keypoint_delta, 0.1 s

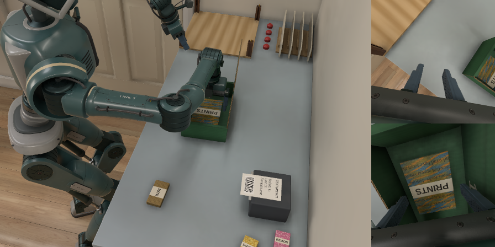R 82 945 992, 0 100 0, 98 1 -20, 107. L -3 852 1243, 40 91 9, 21 0 -98, 40. Base. Camera 995, 0 72 69, 100 0 0

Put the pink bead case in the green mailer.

R499453496500500500500500500 L500500500 B500500500
